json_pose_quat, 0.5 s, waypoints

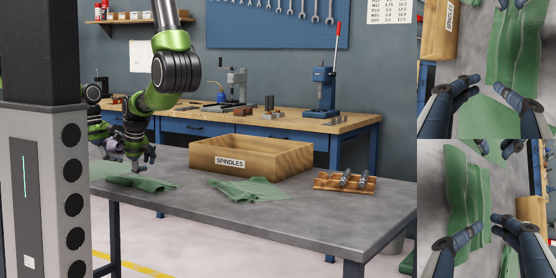R 252 -31 81, 69 28 -67, 70 1 72, 12, tips 0 -14 143, 12 15 145, -12 15 145. L 285 112 90, 61 -32 -73, -76 2 -64, 23, tips 0 20 145, 12 -19 147, -12 -20 146. Base. Camera -971 -1190 458, 79 59 -17, 60 -80 0
{"right": {"position": [0.252, -0.031, 0.081], "rotation": [0.179, 0.604, 0.686, 0.364], "gripper": 0.012, "thumb": [0.000, -0.014, 0.143], "index": [0.012, 0.015, 0.145], "middle": [-0.012, 0.015, 0.145]}, "left": {"position": [0.285, 0.112, 0.090], "rotation": [0.133, -0.612, 0.700, -0.344], "gripper": 0.023, "thumb": [0.000, 0.020, 0.145], "index": [0.012, -0.019, 0.147], "middle": [-0.012, -0.020, 0.146]}, "base": [0.000, 0.000, 0.000]}

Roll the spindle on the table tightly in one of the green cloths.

{"right": {"position": [0.253, -0.035, 0.076], "rotation": [0.156, 0.590, 0.693, 0.384], "gripper": 0.023, "thumb": [0.000, -0.021, 0.145], "index": [0.012, 0.020, 0.146], "middle": [-0.012, 0.019, 0.147]}, "left": {"position": [0.276, 0.086, 0.081], "rotation": [0.141, -0.592, 0.702, -0.370], "thumb": [0.000, 0.020, 0.146]}}
